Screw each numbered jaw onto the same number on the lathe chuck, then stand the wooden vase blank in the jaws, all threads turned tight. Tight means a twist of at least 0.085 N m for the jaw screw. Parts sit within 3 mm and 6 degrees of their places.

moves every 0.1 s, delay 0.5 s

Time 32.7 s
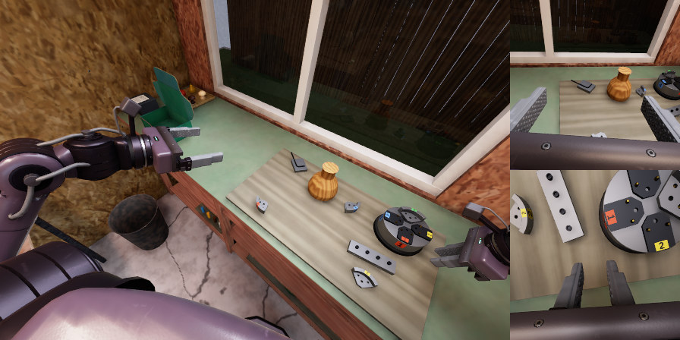C547 R611631295479595522572500569026e628545209 L473576343578531554558496419110e388596252

R476518497503499504500
R488515498
R496511498
R500506499
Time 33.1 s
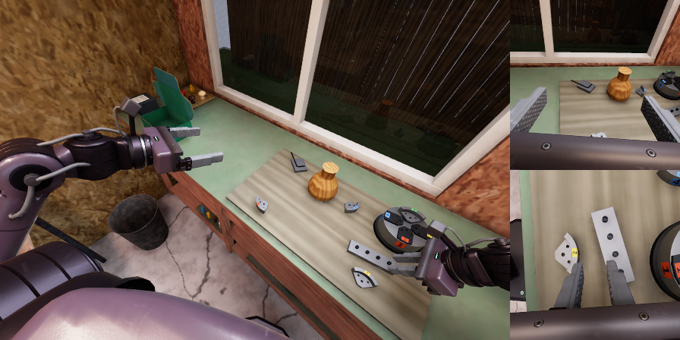C547 R584637293464588532567500574026e628551203 L473576343578531554558496419110e388596252

hold
hold
hold
hold
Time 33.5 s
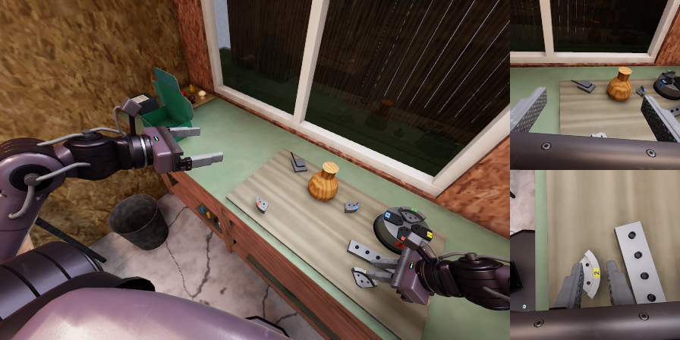C547 R577643292461586534566500575026e628552205 L473576343578531554558496419110e388596252

hold
R501500500
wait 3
R499501499
R499504499
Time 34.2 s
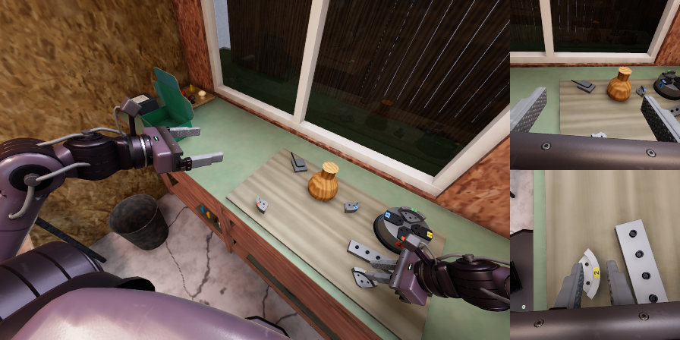C547 R577644292461586534566500575026e628552205 L473576343578531554558496419110e388596252

R499509499
R498513500500501500500
R498513500
R499512499e499506505
R500508499501500499500e500506501
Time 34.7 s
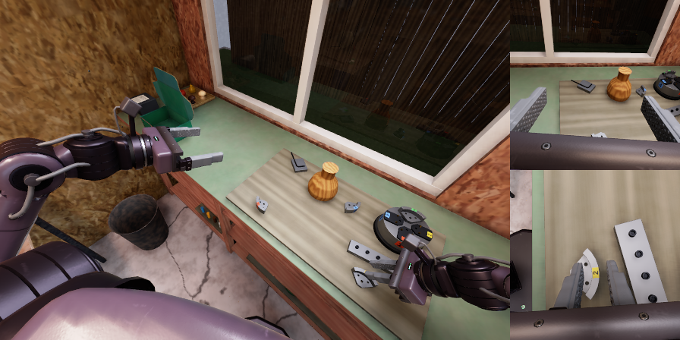C547 R578645293461586534566500575026e628552206 L473576343578531554558496419110e388596252

R500504498e500503501
R500501499e500501502
Re500500501
hold
